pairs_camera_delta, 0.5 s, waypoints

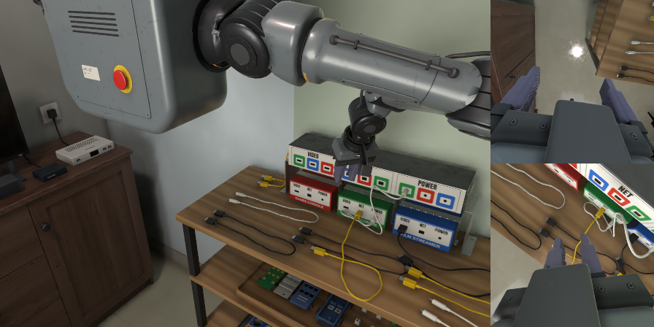R 252 29 981, -3 62 78, 98 -12 13, 27. L -262 -263 1280, 5 89 46, 80 25 -55, 94. Base. Camera 704, -5 -89 -46

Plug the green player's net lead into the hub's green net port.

R: position x=-19 y=+23 z=-10 rotation rx=-1.2 ry=-18.9 rz=-9.5 | L: position x=+0 y=+0 z=+0 rotation rx=+0.1 ry=+0.0 rz=+0.0 | base forward=+0 left=+0 turn_left=+0.0
